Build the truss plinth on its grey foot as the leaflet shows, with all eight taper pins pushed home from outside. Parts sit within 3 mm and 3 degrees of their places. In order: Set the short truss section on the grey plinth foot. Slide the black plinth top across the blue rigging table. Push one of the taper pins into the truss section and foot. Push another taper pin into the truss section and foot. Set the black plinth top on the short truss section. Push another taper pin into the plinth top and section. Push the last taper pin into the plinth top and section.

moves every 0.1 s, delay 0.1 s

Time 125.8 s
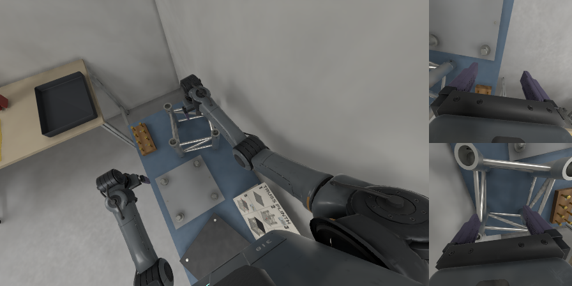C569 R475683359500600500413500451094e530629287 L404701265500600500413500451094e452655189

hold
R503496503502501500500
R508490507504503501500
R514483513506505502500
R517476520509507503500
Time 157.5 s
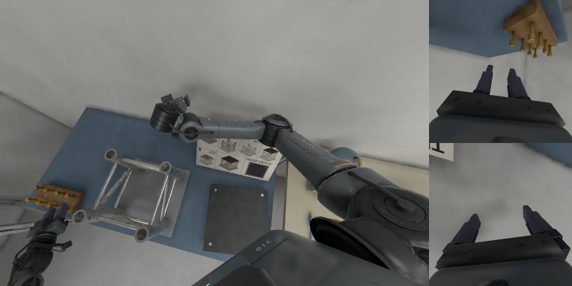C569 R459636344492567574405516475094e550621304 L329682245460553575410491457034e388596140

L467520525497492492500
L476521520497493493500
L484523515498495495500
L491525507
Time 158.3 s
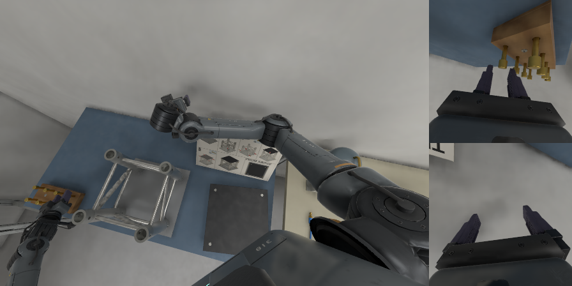C569 R459636344492567574405516475094e550621304 L315701256458561567415500447034e391619165

L500504500
L500502500
hold
hold
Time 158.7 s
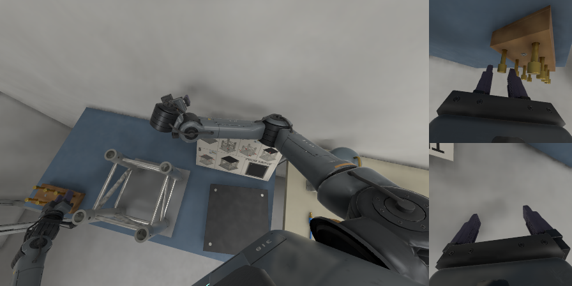C569 R459636344491567574405516475094e550621304 L315703257458561567415500447034e392620166

L500500500500500500476
hold
hold
hold
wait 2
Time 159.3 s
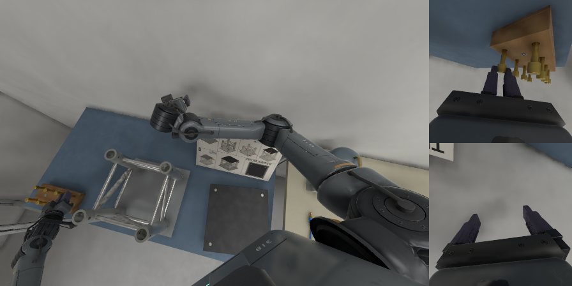C569 R459636344491567574405516475094e550621304 L315703257458561567415500447017e392620167

L500499500
L500491500
L500482499
L500477499
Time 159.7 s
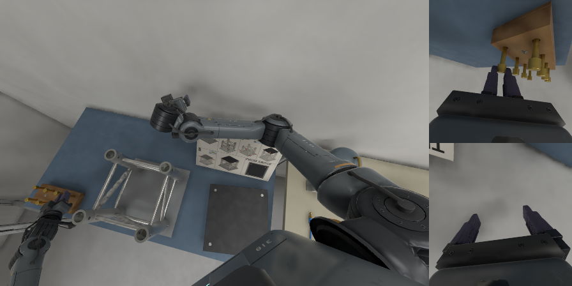C569 R459636344491567574405516475094e550621304 L315700256458561567415500447017e391619165

L500475497500500501500
L505478491501502503500e494482478
L510484482501504505500
L516488472501508508500
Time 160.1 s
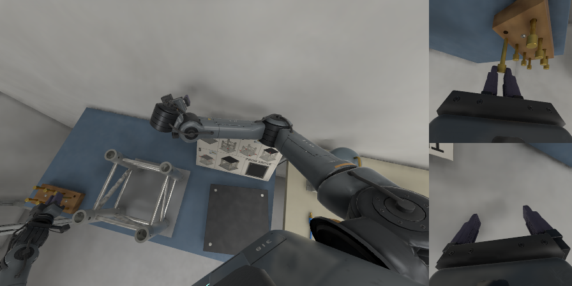C569 R459636345491567574405516475094e550621304 L316690253457560568414497448017e389613157

L522490467501511511500
L528492464500512512500
L532493464500513512500
L534494464500513512500
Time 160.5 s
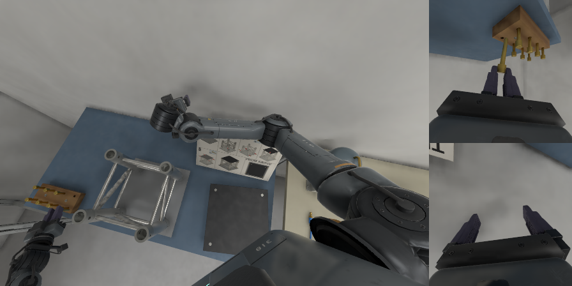C569 R459636344491567574405516475094e550621304 L327686238460553575409483463017e389601142

L536495464500513511500
L539496464499513510500
L541497466499513509500
L542498467498512509500
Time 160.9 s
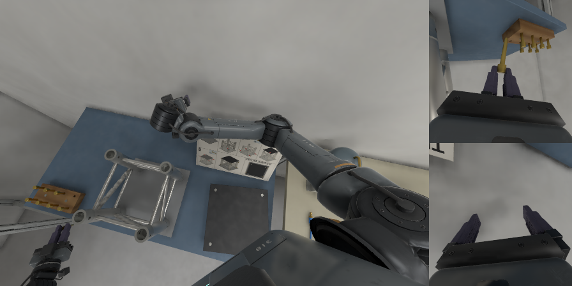C569 R459636344491567574405516475094e550621304 L344684222467549581407468482017e387585136

L543498469497512508500
L544498470497512508500
L545499472497511508500
L547500474496511507500
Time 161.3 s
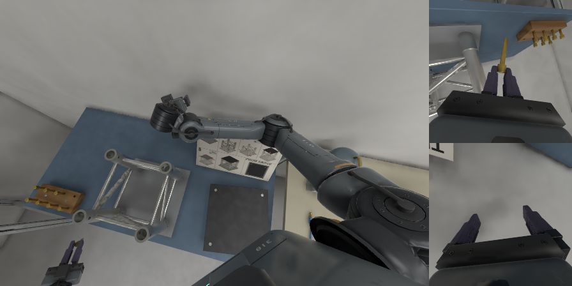C569 R459636344491567574405516475094e550621304 L364683208476549584410456500017e385576138

L548500475496511507500
L549500477495511507500
L550502479494511507500
L550503482494511507500
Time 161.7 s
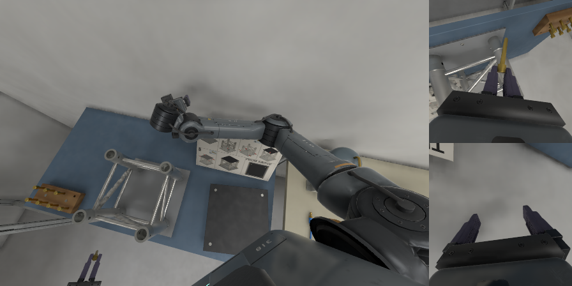C569 R459636344491567574405516475094e550621304 L386683198485554583417447519017e384573139

L552503484493511507500
L552504486492511507500
L552505488492511507500
L553506491491511508500
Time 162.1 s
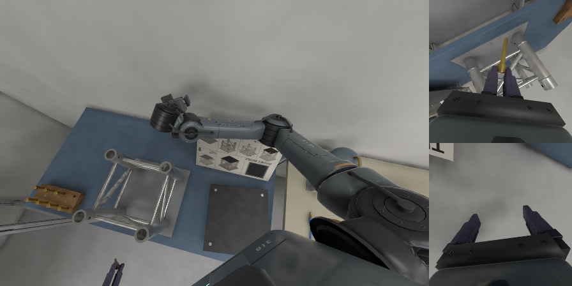C569 R459636344491567574405516475094e550621304 L409684191492561578428442538017e385573138

L553507493490511509500
L552509497490511510500
L550510500490510510500
L548511502489509510500
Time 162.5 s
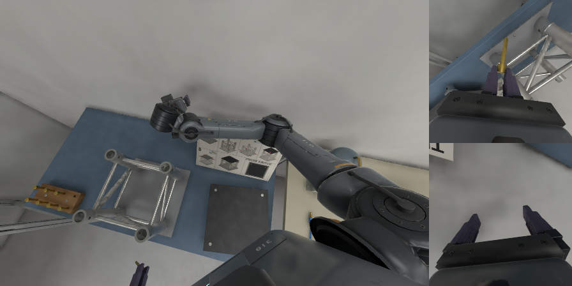C569 R459636344491567574405516475094e550621304 L432688188494572569445440557017e389580132

L544512505489509511500
L539513509489509512500
L535514511489509512500
L531515513489508513500
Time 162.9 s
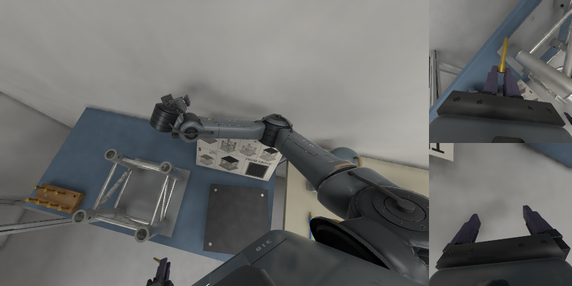C569 R459636344491567574405516475094e550621304 L451694191489581557464443574017e402595120

L527515514490508513500
L524515515490507513500
L519515517490507514500
L516515517490507515500
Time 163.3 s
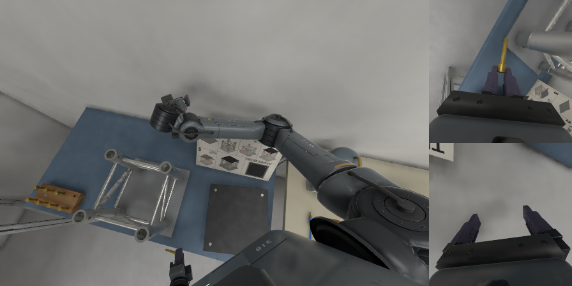C569 R459636344491567574405516475094e550621304 L463700198478586546484450585017e427616113

L513514517491507515500e564533510
L509514517492506515500e565523510
L504514516493506516500e564516511
L501513515493506516500e555511513
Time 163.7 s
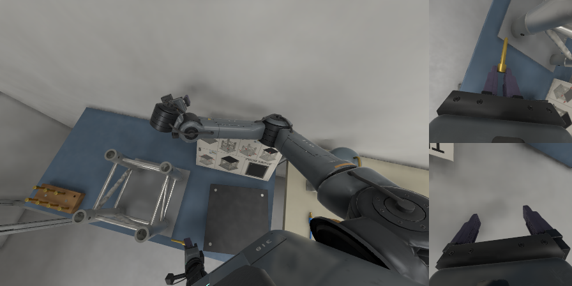C569 R459636344491567574405516475094e550621304 L468707206462585537503461592017e455631117

L499512515494506515500e544509516
L497510515495505512500e534507516
L495509513496504510500e525506514
L493508509498503507500e513505510
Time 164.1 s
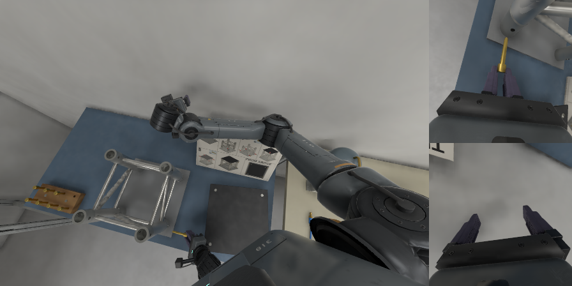C569 R459636344491567574405516475094e550621304 L467713212448578534518471594017e476635124

L493506506499502503500
L494503503
L497501502500500501500
L499501501
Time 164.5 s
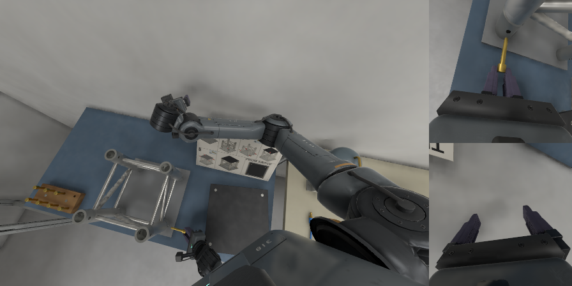C569 R459636344491567574405516475094e550621304 L464715215445576534521474594017e479637127

hold
L499500500
hold
hold
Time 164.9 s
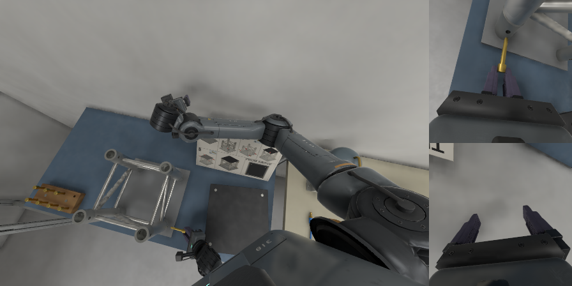C569 R459636344491567574405516475094e550621304 L464715215445576534521474594017e479637127

hold
L496499502
L492499503
L490499503
L491499503
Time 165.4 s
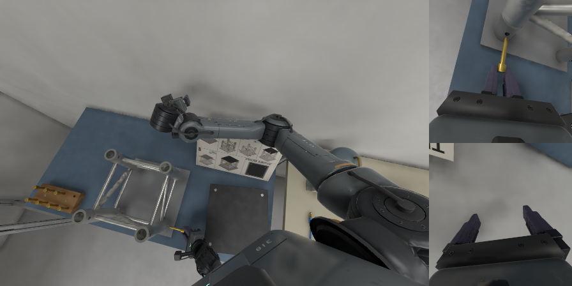C569 R459636344491567574405516475094e550621304 L462715216445576534521474594017e478638127

L492500502
L493500502
L495500501
L497500500
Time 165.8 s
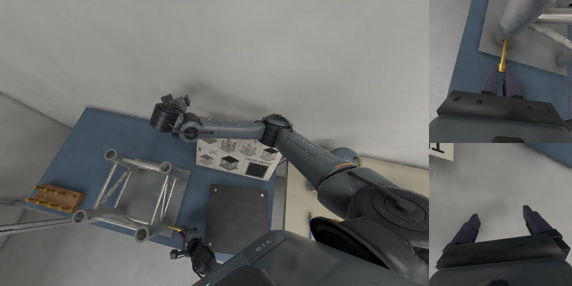C569 R459636344491567574405516475094e550621304 L459715217445576534521474594017e476638127

hold
hold
L492499502
L483499504
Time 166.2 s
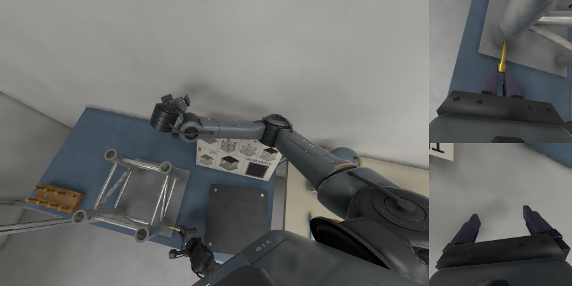C569 R459636344491567574405516475094e550621304 L458715217445576534521474594017e475638127

L478500505
L478500506
L482500504
L487500503
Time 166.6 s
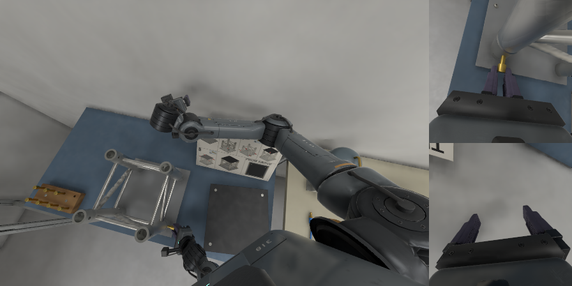C569 R459636344491567574405516475094e550621304 L449715219445576534521474594017e470639128

L491499502
L495499501
hold
hold
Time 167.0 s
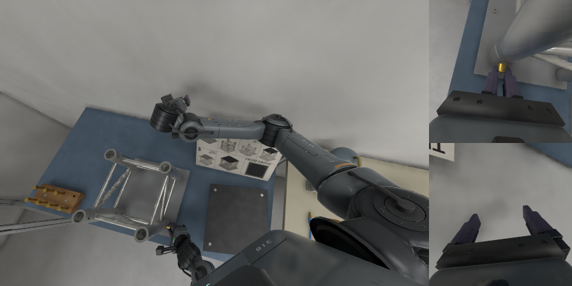C569 R459636344492567574405516475094e550621304 L446715219445576534521474594017e467640128

R498498501500500503500 L497500501500500501517
R497495501499499507500 L498500501
R494489497499499510500 L499500500
R490484490498499512500
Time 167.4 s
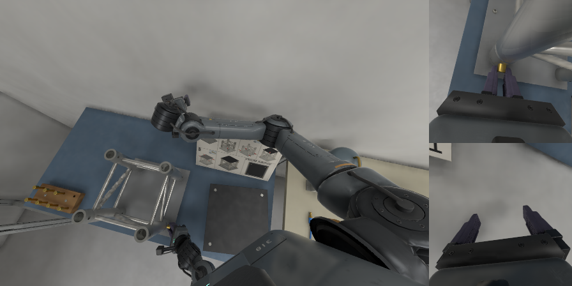C569 R458635345488567573404511474094e551623303 L446715219445576534522474594017e468640128

R483479479498498513500
R479476470499499513500 L501499499
R481477470499499510500 L508496497
R485482476499499507500 L513493494500499500500
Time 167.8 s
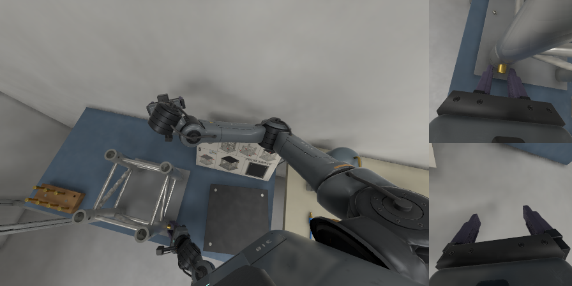C569 R452626336474565571404491472094e549623302 L446715219444576534522474594034e468640128

R489489482499500504500 L510493488
R493493488500500502500 L502495482499498501500
R496496494 L490498475499497503500
R499498498500500501500 L482501470499497504500
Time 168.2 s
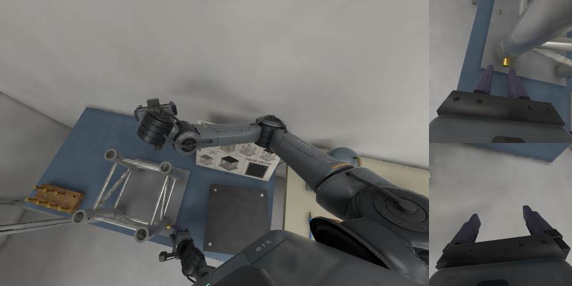C569 R447620327468563571405484472094e545620303 L449712214443576532520475595034e470637124

L474504463499496505500
L470505457499494505500
L469506455498494505500
L468507456498494505500
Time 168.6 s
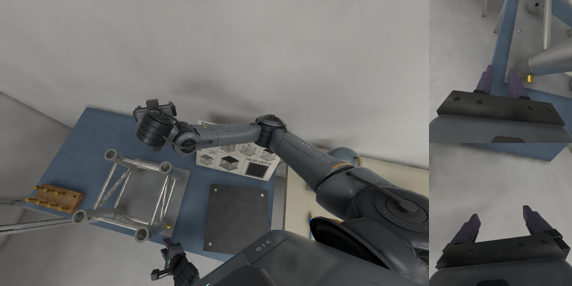C569 R446620327468563571406483472094e544620303 L439713198436572527515477596034e464630117

L468509457499494505500
L468510457499495505500
L469511457498495505500
L469512458498494505500
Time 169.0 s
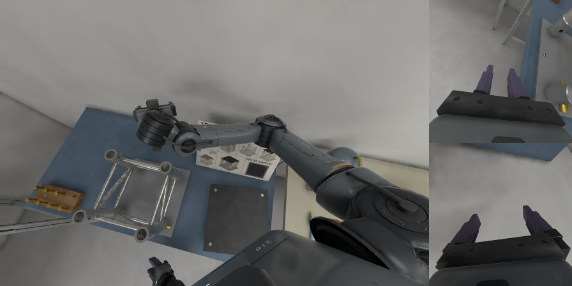C569 R446620327468563571406483472094e544620303 L424717178429567520509480598034e457624111

L469514458498494505500
L469515459498495505500
L470515460498495505500
L472515462499495504500
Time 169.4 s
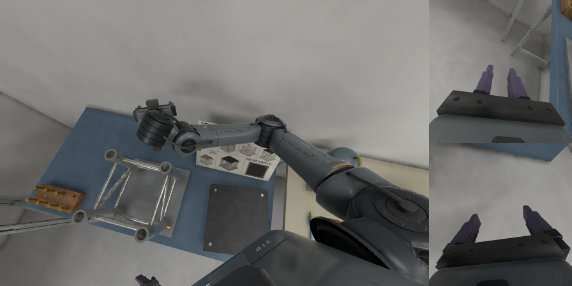C569 R446620327468563571406483472094e544620303 L410723160422562512502483599034e453621109

L476514468499495503500
L480511474499496503500
L486509482499497502500
L491506487499498501500
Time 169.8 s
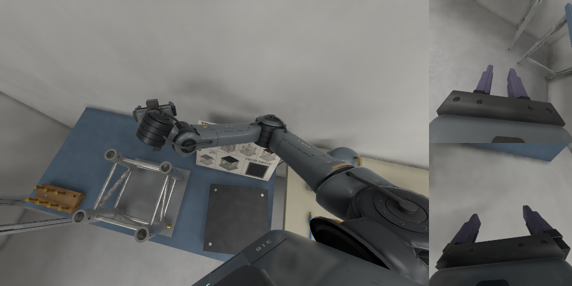C569 R446620327468563571406483472094e544620303 L399729145418557506496484599034e452623110

L496503494
hold
hold
hold
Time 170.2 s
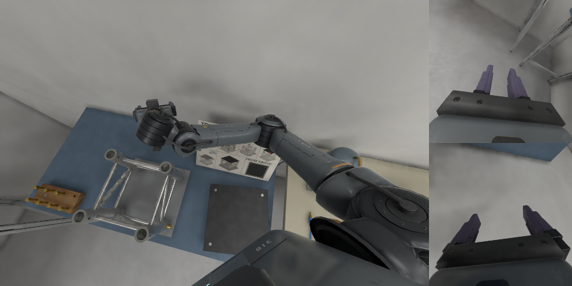C569 R446620327468563571406483472094e544620303 L396731142418557504495485599034e451623111

L500500500
hold
R499500499
hold
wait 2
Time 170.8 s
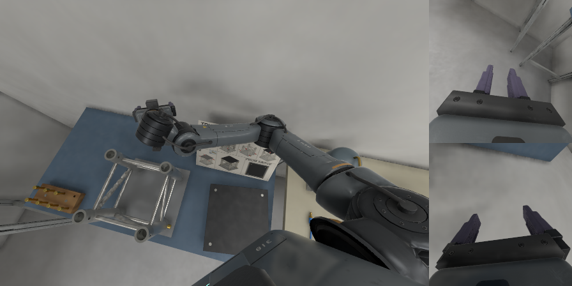C569 R446620327468563571406483472094e544620303 L396731142418557504495485599034e451623111

B500502497
B502507486
B504515471
B506523457
B508529446
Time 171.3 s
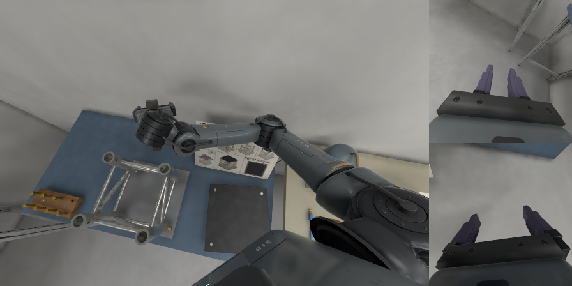C569 R446620327468563571406484472094e544620303 L397731142418557504495485599034e451623111

R499500500 B510533438
B511536433
B511537431
B510535432
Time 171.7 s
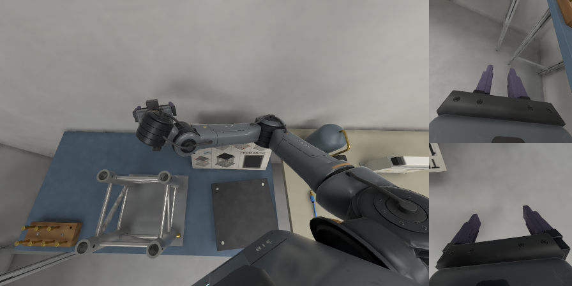C569 R446620327468563571406483472094e544620303 L396731142418557504495485599034e451623111

B509532438
L502501501500500500500 B508528447
B506522458
L501500500 B504514472
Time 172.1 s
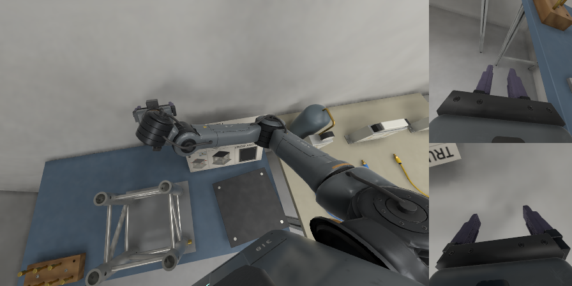C569 R446620327468563571406483472094e544620303 L396731142418557504495485599034e452624111

B502507487
hold
hold
hold
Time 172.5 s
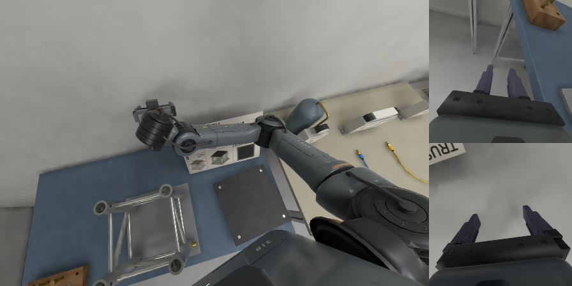C569 R446620327468563571406483472094e544620303 L396731142418557504495485599034e452624111

hold
hold
L500500500503498499500
L499500500505496499500
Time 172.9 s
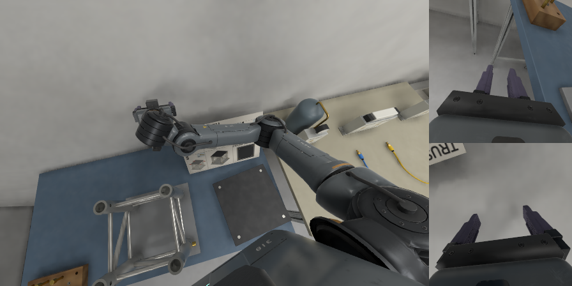C569 R446620327468563571406483472094e544620303 L396731142418557504495485599034e452624111

L498500499508494498500
L497502499511491497500
L495504499512489496500
L495505499513489495500
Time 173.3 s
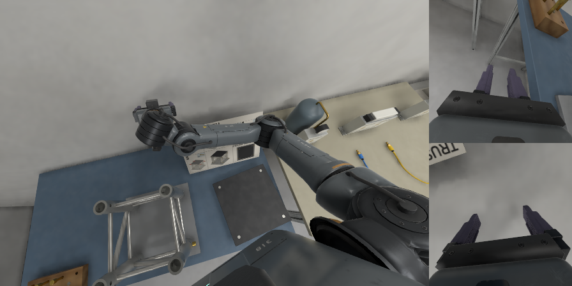C569 R446620327468563571406483472094e544620303 L396731141419559503485474595034e452623110

L493506498513488495500
L491507497513488494500
L489509497512488493500
L487510496511488492500
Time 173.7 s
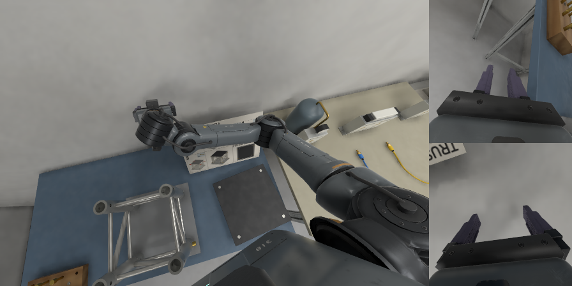C569 R446620327468563571406484472094e544620303 L393734141424565501465457583034e451621109

L485511496511488492500
L483511494511488491500
L481511493511489490500
L478510492510489489500
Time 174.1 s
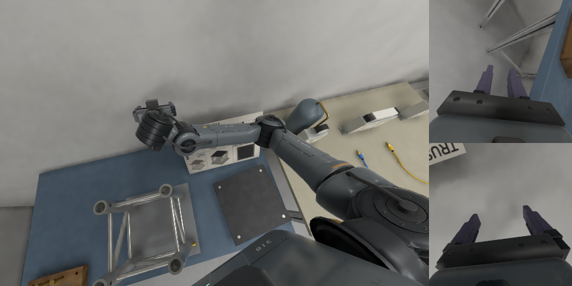C569 R446620327468563571406484472094e544620303 L386739139432574500445450567034e448620109

L476509492510489488500
L474508491510490488500
L472505491509491487500
L471501491510492486500
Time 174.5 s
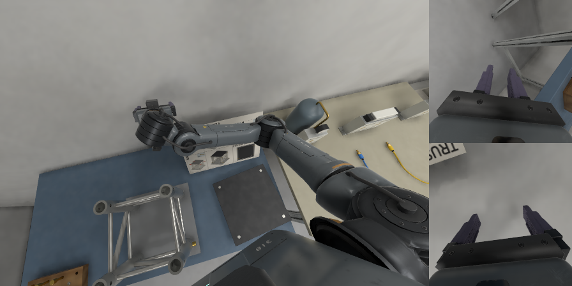C569 R446620327468563571406483472094e544620303 L375744135446584502427451548034e441618109

L470496492510493486500
L472492492510494486500
L473486495510496485500
L473481497511497485500
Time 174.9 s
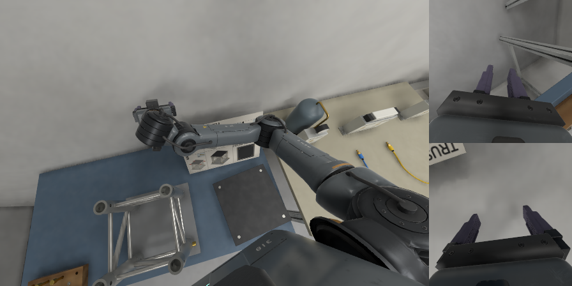C569 R446620327468563571406483472094e544620303 L362742131463592511413462532034e429615112

L475475500511497485500
L479470504512498485500
L482465509513500486500
L485462513513501487500
